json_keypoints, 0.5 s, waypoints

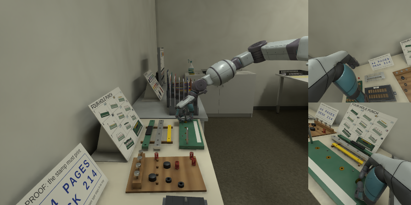R 598 -604 27, -1 20 -98, 100 7 0, 3, tips 24 40 134, 27 71 136, 9 56 79. L 725 149 589, 0 0 -100, -99 -12 0, 119, tips 22 14 152, 30 -130 154, 6 -130 154. Camera 868 541 479, -7 -96 -26, -100 8 -4
{"right": {"points": [599.5, -628.0, 145.0, 586.7, -604.9, 27.4, 609.3, -603.3, 27.5], "thumb": [24.4, 40.3, 134.0], "index": [27.3, 71.1, 135.8], "middle": [8.7, 55.7, 79.4]}, "left": {"points": [724.7, 148.4, 709.5, 655.7, 140.5, 589.5, 793.7, 156.8, 589.5], "thumb": [21.5, 13.6, 151.9], "index": [29.9, -129.6, 153.6], "middle": [5.8, -130.1, 154.5]}}

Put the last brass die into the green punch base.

{"right": {"points": [597.3, -602.2, 144.2, 587.6, -603.1, 24.2, 607.8, -601.6, 24.2], "thumb": [25.2, 45.7, 131.9], "index": [28.1, 66.3, 133.2], "middle": [8.8, 55.7, 79.5]}, "left": {"points": [724.8, 148.6, 709.4, 655.7, 140.7, 589.4, 793.8, 157.0, 589.4]}}
